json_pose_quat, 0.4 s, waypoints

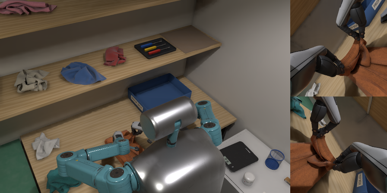R 468 -80 100, 32 4 -95, 83 47 30, 0, tips 14 40 125, 22 49 125, 1 50 125. L 456 49 99, 32 3 -95, -90 31 -30, 0, tips 15 -39 125, 22 -51 126, 3 -46 124. Base. Camera -441 483 1311, 63 -43 -65, -54 -84 4
{"right": {"position": [0.468, -0.080, 0.100], "rotation": [0.130, 0.503, 0.848, 0.098], "gripper": 0.000, "thumb": [0.014, 0.040, 0.125], "index": [0.022, 0.049, 0.125], "middle": [0.001, 0.050, 0.125]}, "left": {"position": [0.456, 0.049, 0.099], "rotation": [0.140, -0.582, 0.797, -0.084], "gripper": 0.000, "thumb": [0.015, -0.039, 0.125], "index": [0.022, -0.051, 0.126], "middle": [0.003, -0.046, 0.124]}, "base": [0.000, 0.000, 0.000]}

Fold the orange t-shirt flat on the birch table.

{"right": {"position": [0.439, -0.083, 0.070], "rotation": [0.132, 0.503, 0.848, 0.098], "thumb": [0.020, 0.076, 0.106], "index": [0.018, 0.024, 0.112], "middle": [0.005, 0.040, 0.119]}, "left": {"position": [0.426, 0.047, 0.070], "rotation": [0.140, -0.582, 0.796, -0.085], "thumb": [0.020, -0.076, 0.106], "index": [0.018, -0.025, 0.112], "middle": [0.005, -0.038, 0.119]}, "base": [0.000, 0.000, -0.001]}
